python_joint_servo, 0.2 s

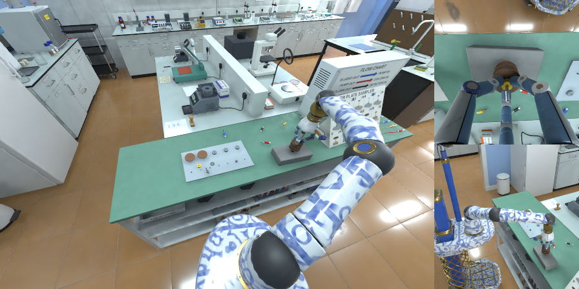R joints 64 62 63 63 -50 80 -82, 545 -340 135, 4 4 -100, 33 94 5, 14, tips 0 -14 146, 12 7 146, -15 8 148. Torso joints 509. Base. Camera 19 143 732, 67 -7 -74, -10 -99 0
arm.servo_j([1.117, 1.088, 1.098, 1.093, -0.873, 1.394, -1.428])
arm.gripper.move(0.014)
arm.move_thumb(0.000, -0.014, 0.146)
arm.move_index(0.012, 0.007, 0.146)
arm.move_middle(-0.015, 0.008, 0.148)
torso.move(0.509)
base.move(0.000, 0.000, 0.000)

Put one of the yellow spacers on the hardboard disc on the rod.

arm.gripper.move(0.000)
arm.move_thumb(0.001, -0.008, 0.143)
arm.move_index(0.004, 0.001, 0.141)
arm.move_middle(-0.007, 0.005, 0.144)
